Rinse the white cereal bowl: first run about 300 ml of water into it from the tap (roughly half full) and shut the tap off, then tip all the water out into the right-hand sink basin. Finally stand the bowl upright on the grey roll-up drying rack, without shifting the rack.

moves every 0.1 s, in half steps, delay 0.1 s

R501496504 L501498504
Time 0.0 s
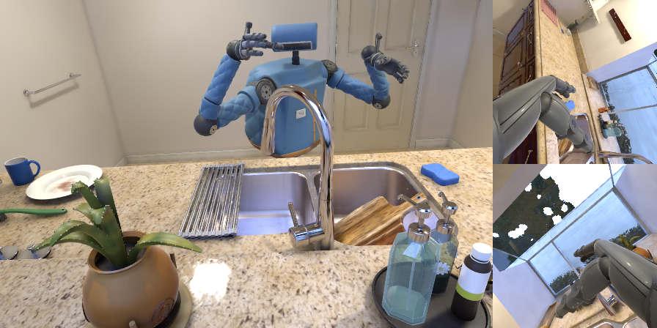C527 R520535509583507445449472419096t517487622i529606624m506607625r482607621e455608552 L645576586459502409415462537096t517513622i529394624m506393625r482393621e670633666

hold
R500498502502500500500
R504502499503498497500
R508504498505496495500
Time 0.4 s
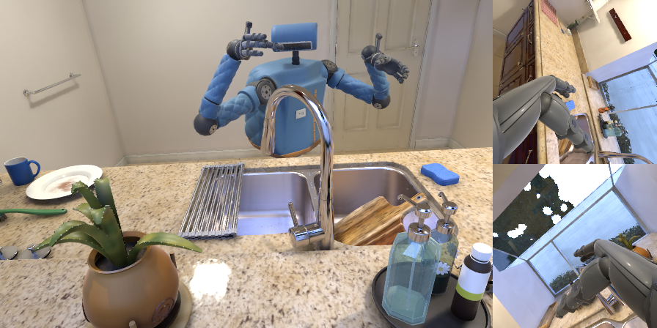C527 R520535509584507446449473418096t517487622i529606624m506607625r482607621e455607552 L645576586459503409415462537096t517513622i529394624m506393625r482393621e670633666

R509506496509496494500
R513508493512496491500e505498495
R517510492514494488500e507498494
R518512489516494488500e507498494
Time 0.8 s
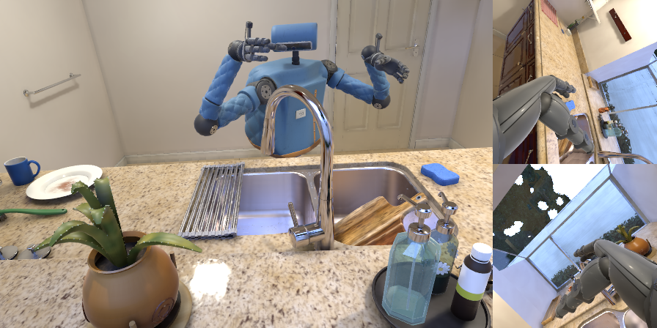C527 R522538507586506449451482415096t517487622i529606624m506607625r482607621e455608551 L645576586459503409415462537096t517513622i529394624m506393625r482393621e670633666

R520514489519494487500e508496492
R523518486523492484500e508498492
R527522483524492482500e507496494
R527524483526494481500e507496494 L499496502
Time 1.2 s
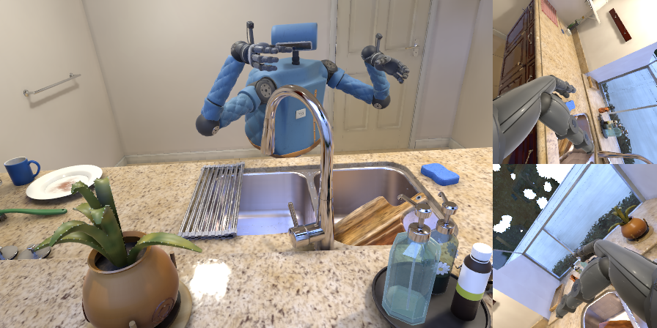C527 R528542503589504455455502411096t517487622i529606623m506607625r482607621e457607550 L645576586459503409415462537096t517513622i529394624m506393625r482393621e670633666

R529526485528496481500e508496492
R531530482532496480500e508494492
R533534482536496481500e512492489
R531536482536498481500e508492492
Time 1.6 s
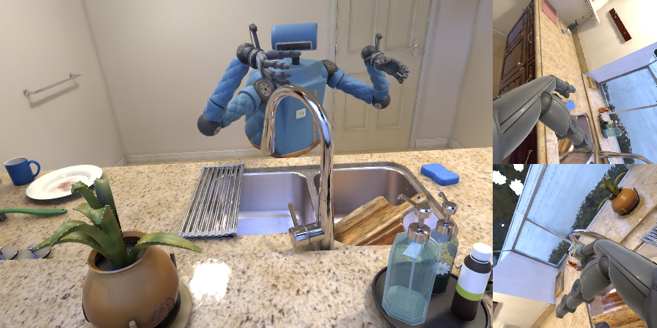C527 R534549498591500458460529413096t517487622i529606623m506607625r482607621e459607548 L645576585459503409415462537096t517513622i529394624m506393625r482393621e670633666

R533538482538500478500e508492492
R533542482540502478500e510492491
R531546482542504479500e510492491
R529550483545506481500
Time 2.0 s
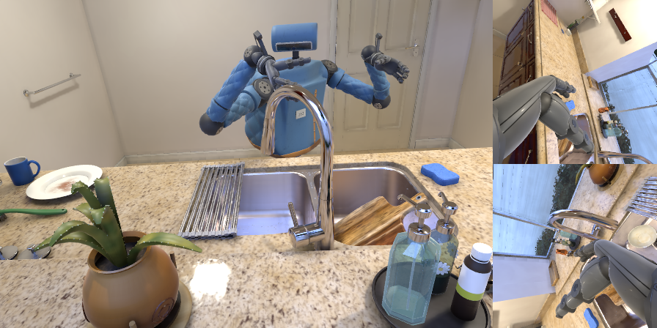C527 R542558494591498458467560427096t517487622i529606623m506607625r482607621e462605546 L645576585459503409415462537096t517513622i529394624m506393625r482393621e670633666

R527552485545510481500e510490491
R525554486545514483500e510488491
R523556486545516483500e510492491
R520558489546518485500e512490491
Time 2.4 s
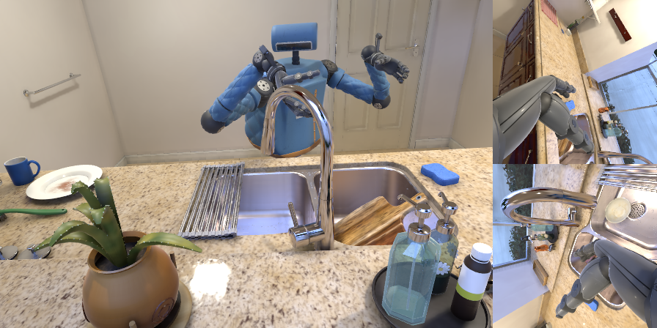C527 R548571489586501449473585456096t517487622i529606623m506607625r482607621e464603544 L645576585459503409415462537096t517513622i529394624m506393625r482393621e670633666

R516562490548520486500e518492487
R512562491546524487500e514490490
R509562494545528489500e514492490
R503560497545530491500e514490490
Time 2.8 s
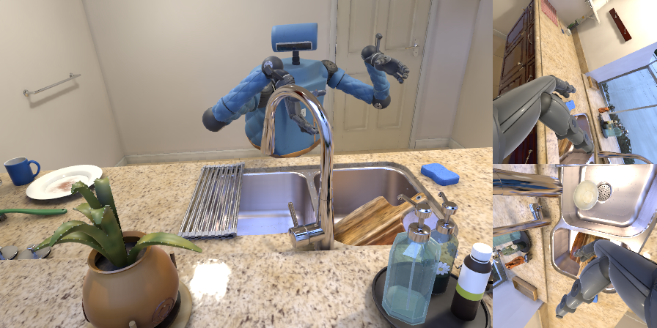C527 R551586485577512437479597493096t517487622i529606623m506607625r482607621e465600543 L645576585459503409415462537096t517513622i529394624m506393625r482393621e670633666

R500564498545532491500e516492490
R496562499542534494500e511490493
R492560502540536496500e511488493
R486556503538538497500e511488493
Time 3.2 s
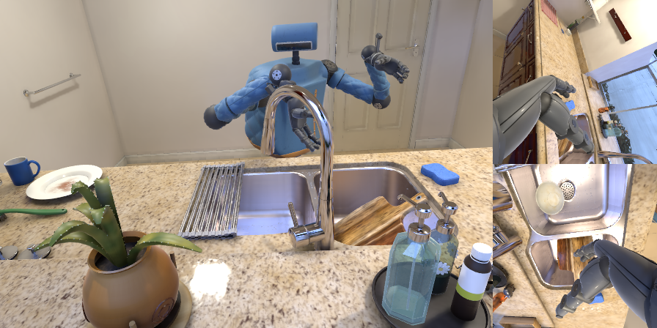C527 R550601484561531427488595530096t517487622i529606623m506607625r482607621e467598541 L645576585459503409415462537096t517513622i529394624m506393625r482393621e670633666

R483556504536540497500e511490493
R479552505535542500500e505490497
R475548508533542502500e505490497
R474544511532540503500e505492497
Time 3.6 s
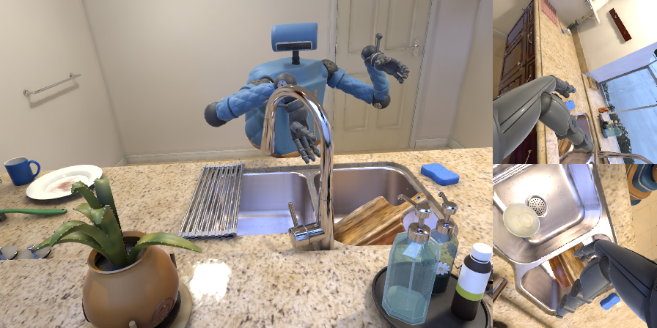C527 R545614484537552423503582556096t517487622i529606623m506607625r482607621e468595541 L645576585459503409415462537096t517513622i529394624m506393625r482393621e670633666

R474542511530540503500e503492497
R474538511526540504500e503488497
R472534511524540504500e505490497
R470530513522540505500e503490497
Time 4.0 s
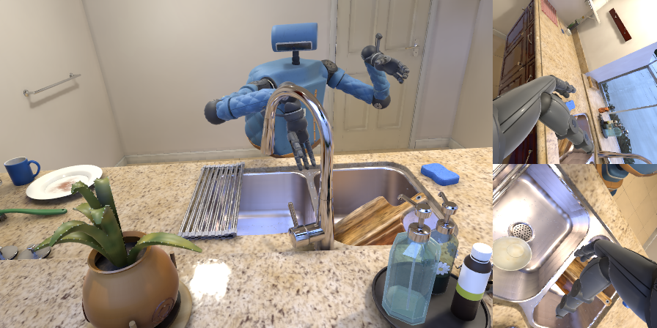C527 R538625486512568428521569569096t517487622i529606623m506607625r482607621e468593541 L645576585459503409415462537096t517513622i529394624m506393625r482393621e670633666

R470528513520538505500e505492497
R472524513518536506500e503494497
R474520512517532504500e503494497
R476516512514530505500e501492498
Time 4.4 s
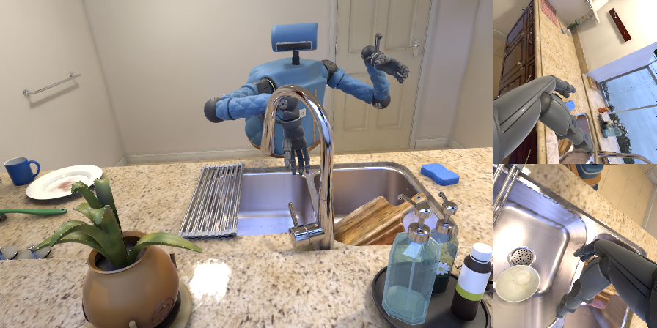C527 R531632489490579439539560570096t517487622i529606623m506607625r482607621e468591541 L645576585459503409415462537096t517513622i529394624m506393625r482393621e670633666

R476514512512528505500e503494497
R480512511512526505500e503496497
R482510511512524505500e503496497
R484508510507520504500e503494497
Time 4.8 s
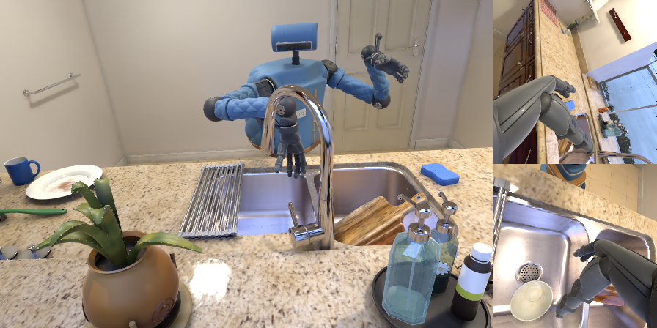C527 R525636491475583451551555566096t517487622i529606623m506607625r482607621e468590541 L645576586459503409415462537096t517513622i529394624m506393625r482393621e670633666

R488506509505516503500e501496498
R490504509505512503500e503496497
R493502506505510503500e503498495
R497498505502506501500e503498497
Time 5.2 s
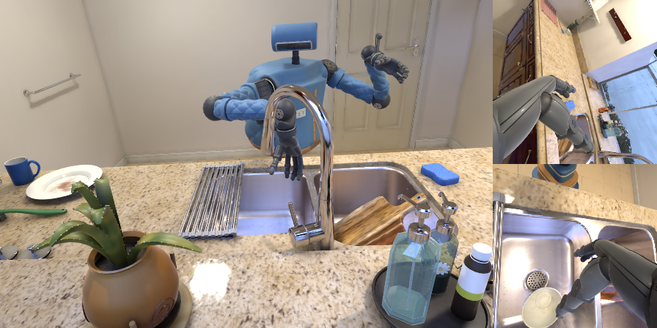C527 R522637493467585458557553562096t517487622i529606623m506607625r482607621e468590541 L645576586459503409415462537096t517513622i529394624m506393625r482393621e670633666

R497498505e503498497
Re503498497
hold
hold
R500496502
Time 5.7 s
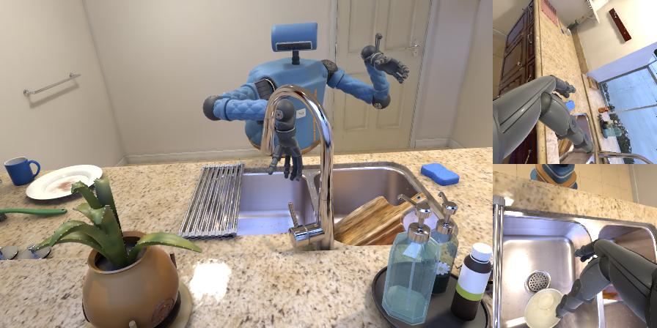C527 R522638493466585459558553562096t517487622i529606623m506607625r482607621e468589541 L645576585459503409415462537096t517513622i529394624m506393625r482393621e670633666

hold
hold
R501494504
R501492506
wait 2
